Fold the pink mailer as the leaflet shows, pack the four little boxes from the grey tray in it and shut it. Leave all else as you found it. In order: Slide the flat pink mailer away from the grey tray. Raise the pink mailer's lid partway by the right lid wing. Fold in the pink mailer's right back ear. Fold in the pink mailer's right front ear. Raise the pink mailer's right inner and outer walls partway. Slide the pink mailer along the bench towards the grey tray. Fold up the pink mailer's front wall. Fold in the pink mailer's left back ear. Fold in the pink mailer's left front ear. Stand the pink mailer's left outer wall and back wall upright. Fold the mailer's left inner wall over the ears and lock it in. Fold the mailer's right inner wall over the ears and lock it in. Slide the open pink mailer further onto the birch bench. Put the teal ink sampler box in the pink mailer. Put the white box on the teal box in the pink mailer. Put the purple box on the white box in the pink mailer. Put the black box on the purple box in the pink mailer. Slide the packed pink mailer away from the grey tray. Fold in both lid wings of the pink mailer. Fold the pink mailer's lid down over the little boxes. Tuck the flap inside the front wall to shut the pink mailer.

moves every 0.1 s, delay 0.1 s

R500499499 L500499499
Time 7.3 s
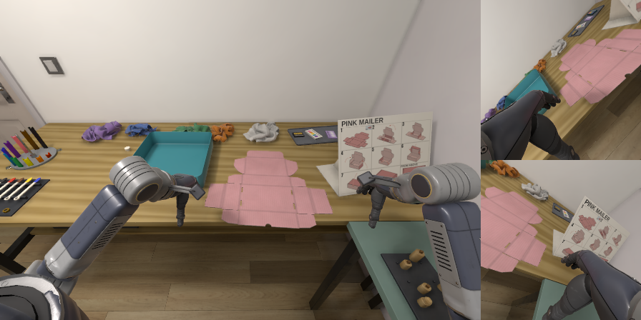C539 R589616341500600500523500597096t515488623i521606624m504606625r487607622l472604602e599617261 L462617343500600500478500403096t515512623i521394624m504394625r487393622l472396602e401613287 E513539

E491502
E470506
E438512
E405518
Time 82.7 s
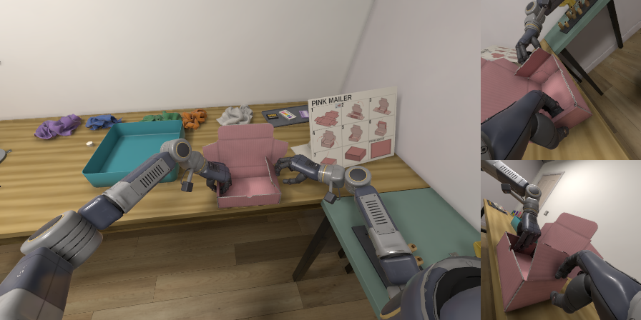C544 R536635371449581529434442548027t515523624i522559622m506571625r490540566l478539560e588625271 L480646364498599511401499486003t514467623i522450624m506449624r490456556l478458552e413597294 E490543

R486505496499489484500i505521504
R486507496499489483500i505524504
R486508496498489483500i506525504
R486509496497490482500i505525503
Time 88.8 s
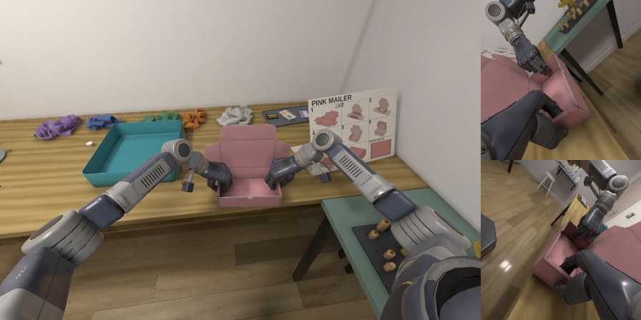C544 R533644367497599510400498493004t515541622i522560623m507559623r490543557l478541552e595601299 L481646364498599511401499487003t513467623i520449624m506448624r490456556l478458551e414597294 E490543

Rt506534481i499488496m499488494l500501499
Rt505534480i499487495m499487494
hold
R496508499t503520491i499493498m499493497 Lt504477492i500509496m500511494
R496510499t500502500i499499500m500499500 Lt500498500i500501500m500501500
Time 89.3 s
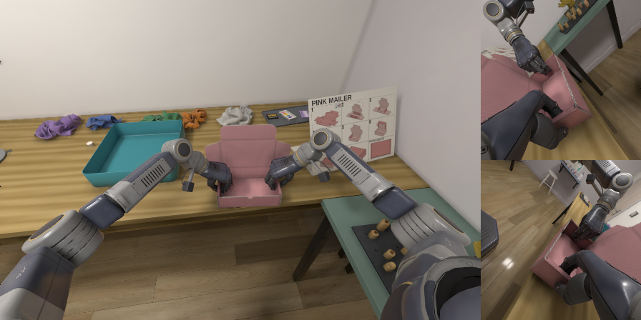C543 R533644367499599511400499492003t515541622i523559623m507559623r490542557l478542551e595600300 L481646364498599511401499487003t513467623i520449624m506448624r490456556l478458551e414597295 E490543

R496512498t500499500i500502500m500501500 Lt500501500i500499500m500499500
R497514499t500498500i500503500m500503500 Lt500502500i500497500m499498500
R498514499i500503500m500504500 Lt500502499i500496500m500496500
R500513499i500501500m500501500 Lt501504500i500492501m500490501r500501502l500501501
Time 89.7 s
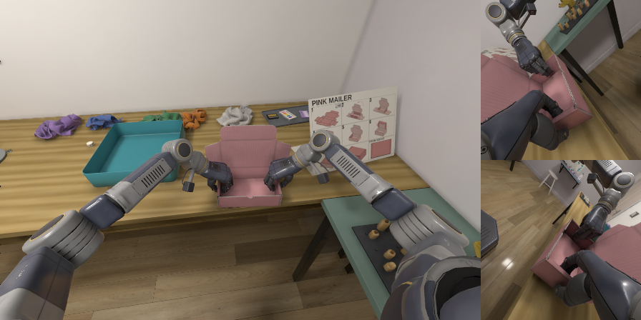C543 R533646367498599511400499492009t514536623i523561623m507560622r490543555l478542551e594601300 L481646364498599511401500487008t512470624i520448624m507447624r490456555l478458550e414597294 E490543

R501513499i500498500m500498500 Lt502503500i501491501m499491500r500503505l500501503
Rt501503499i500496500r500499503l500499501 Lt502502501i502493501m499493501r500503509l501502506
Lt502498501i502495501
Li502497500m500498500r500501508l501500502
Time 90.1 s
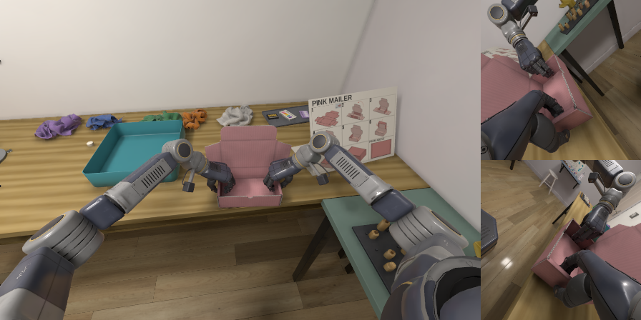C543 R533646367498599512400499492010t515535623i523560623m507560622r490543554l478542551e594601300 L482646364499599511401500487021t514474624i521438625m506437625r490459557l478460554e414598295 E490543

R500512499t501504499i500499500r500499504 Lr500502510l501500502
R500509499 L499505499498501500500t500494500i501504500m501505500r500500508l501500504
R501503499 L498502499498504501500t500494500i501503501m501504501r500499506
R501492499t501505499r500500504 L497500498498506501500t500499499i500504500m500504500l500500502
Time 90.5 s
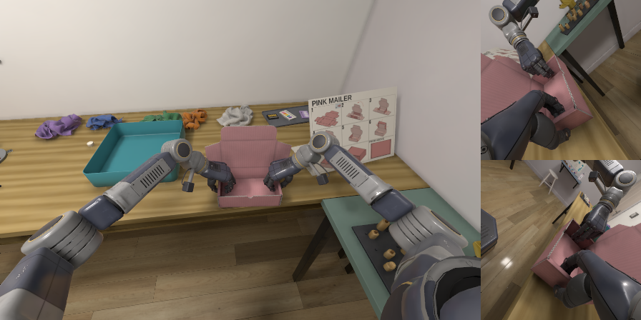C543 R533646367498599512400499492009t515535623i523559623m507560622r490542555l478541551e594601300 L481645364499599512401501487019t515471625i524436625m506436625r490461563l479461558e414598295 E490543

R500476499 L498497498498506500500i500505500m500506500
R500463499t501505498e505481508 L498495497498505500500t500501500i500506500
R500462498i499498499e505480508 L499495496499503500500i500505500m500505500
R500471497500501500500i499497499e503486505 L499496497500502500500t500501501i500504500m500501500
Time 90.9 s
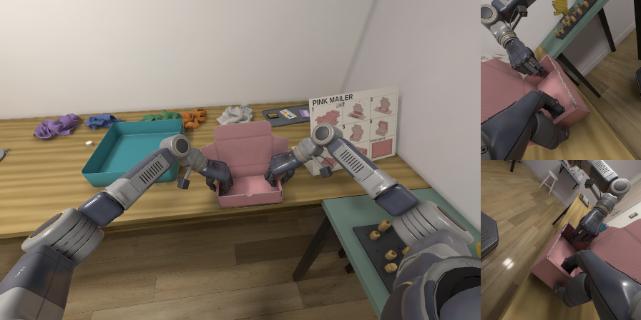C544 R533637366499599510400500492008t515537623i523560624m507560623r490542559l478541551e596597300 L481644362499599510400500495012t515469624i524442626m507443626r490460566l479461560e414596294 E490543

R500485498499503500500 Lt500496499i499503499m500503498r500500499l500500499
R501493499499505500500t500503499i500495498 Lt501492497i499505497m499505497r500500497l500500497
R501496499500507500500r500500499 Lt501489497i498506497m499507497l501500497
R501496499500510500500i499494498m500497499 Lr500500497
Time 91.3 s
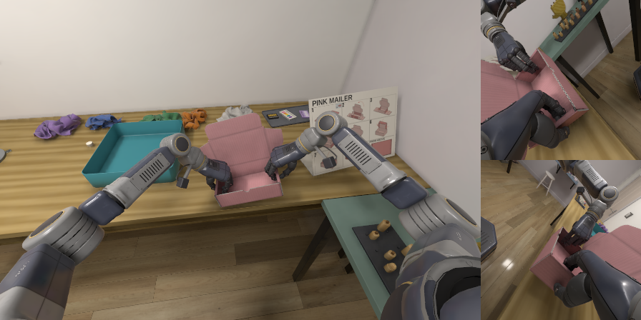C544 R532630365499600510400499495008t516539622i523561624m507562623r490542559l478541551e597594301 L481644362500599510400500497008t515467624i524444626m507444625r490460565l478461559e415596294 E490543

R501497498500512500500t500503499i499494498 Lm500506497r500500497l501499498
R501497498500514501500i499493498m499496498r500500498 L497501499t501493498i499506498l500500498
R501497499499517501500 Lr500500497l500500498
R501497499499519501500m499495498e507501491 Ll500500498
